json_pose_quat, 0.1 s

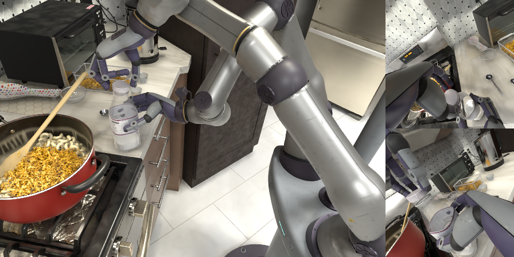R 593 -100 94, 87 35 -35, 38 -93 0, 62, tips 17 8 137, 26 87 138, 6 87 138, -15 87 134. L 597 -100 208, 0 0 -100, -99 -14 0, 48, tips 16 -19 137, 25 -84 138, 5 -83 138, -11 -30 88. Camera 432 522 579, -3 -77 -64, -100 0 6
{"right": {"position": [0.593, -0.100, 0.094], "rotation": [0.109, -0.806, -0.159, -0.559], "gripper": 0.062, "thumb": [0.017, 0.008, 0.137], "index": [0.026, 0.087, 0.138], "middle": [0.006, 0.087, 0.138], "ring": [-0.015, 0.087, 0.134]}, "left": {"position": [0.597, -0.100, 0.208], "rotation": [0.002, 0.754, -0.657, 0.000], "gripper": 0.048, "thumb": [0.016, -0.019, 0.137], "index": [0.025, -0.084, 0.138], "middle": [0.005, -0.083, 0.138], "ring": [-0.011, -0.030, 0.088]}}

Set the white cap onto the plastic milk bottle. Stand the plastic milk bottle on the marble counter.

{"right": {"position": [0.593, -0.100, 0.095], "gripper": 0.047, "thumb": [0.017, 0.022, 0.136], "index": [0.027, 0.081, 0.137], "middle": [0.004, 0.081, 0.137], "ring": [-0.016, 0.086, 0.134]}, "left": {"position": [0.596, -0.099, 0.206], "rotation": [-0.013, 0.756, -0.654, 0.005], "gripper": 0.049, "thumb": [0.017, -0.018, 0.137]}}
